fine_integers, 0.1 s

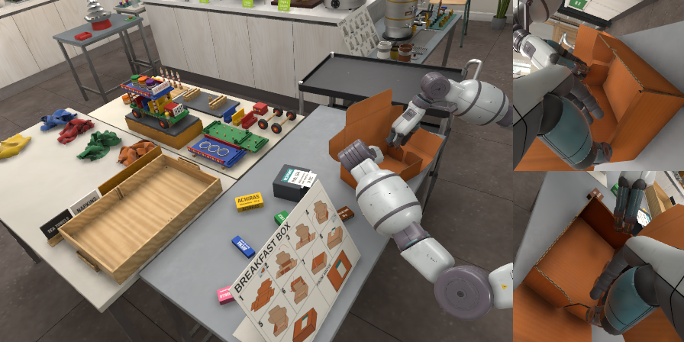R 830 -115 92, 19 -15 -97, 29 95 -9, 12, tips 23 37 153, 30 69 154, 6 69 152. L 879 102 102, 58 -24 -78, 32 95 -6, 41, tips 21 -27 153, 30 -89 155, 6 -89 155. Base. Camera 383 1022 959, 58 -50 -64, -72 -69 -11
83038,-11455,9185,4222,28957,-1806,1161,2298,3709,15329,2954,6942,15376,618,6880,15250,87897,10192,10190,3734,24419,-2135,4119,2103,-2746,15324,2953,-8897,15508,600,-8912,15478,0,0,0

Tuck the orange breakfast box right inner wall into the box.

82386,-11540,12890,5483,28362,-416,1686,2198,3609,15329,2954,7542,15476,618,7480,15450,86734,8308,12330,3635,25924,-1597,4706,2103,-2346,15324,2953,-9297,15508,601,-9312,15478,2,1,1
